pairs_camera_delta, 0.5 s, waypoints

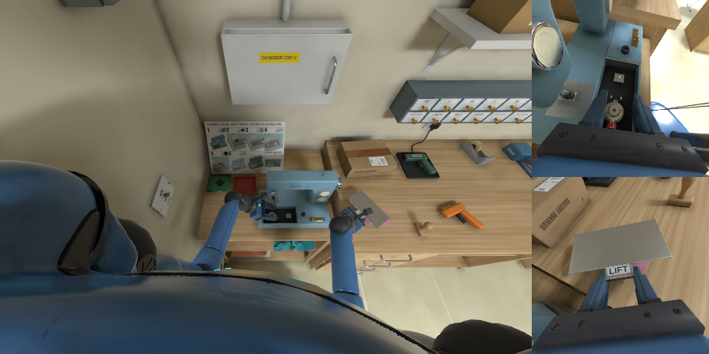R 413 178 861, 64 0 77, 54 71 -45, 44. L 36 171 898, 74 35 57, 1 84 -54, 45. Base. Head 15 57. Camera 1744, 0 -54 -84

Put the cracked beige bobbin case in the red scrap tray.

R: position x=+0 y=+0 z=-1 rotation rx=-0.3 ry=+0.2 rz=-0.1 grip=-10 | L: position x=-4 y=-1 z=+6 rotation rx=+0.2 ry=-0.4 rz=+0.3 | base forward=+0 left=+0 turn_left=+0.0 | head pan=-0.1 tilt=+0.0
